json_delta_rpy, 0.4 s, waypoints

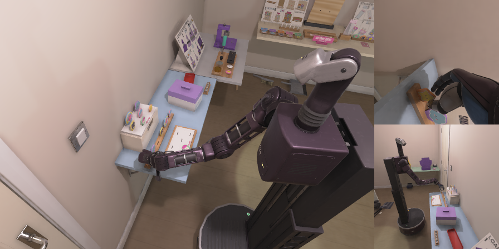R 571 -173 57, -1 -57 -82, 99 -9 5, 16, tips 13 25 105, 20 53 105, 6 54 105, -8 34 56, -18 33 50. Base. Camera 357 442 1019, 3 -67 -74, -100 -9 4

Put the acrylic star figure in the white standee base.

{"arm": {"position": {"x": 0.2, "y": 0.4, "z": -14.7}, "rotation": {"roll": 0.1, "pitch": 0.0, "yaw": 0.0}, "grip": 0.00, "thumb": {"thumb_x": 0.1, "thumb_y": 8.8, "thumb_z": 0.1}, "index": {"index_x": 0.1, "index_y": -8.2, "index_z": 0.1}, "middle": {"middle_x": 0.0, "middle_y": -9.0, "middle_z": 0.1}, "ring": {"ring_x": 0.0, "ring_y": 0.0, "ring_z": 0.2}, "little": {"little_x": 0.2, "little_y": 0.0, "little_z": -0.3}}, "base": {"forward": 0.0, "left": -0.2, "turn_left": 0.0}}
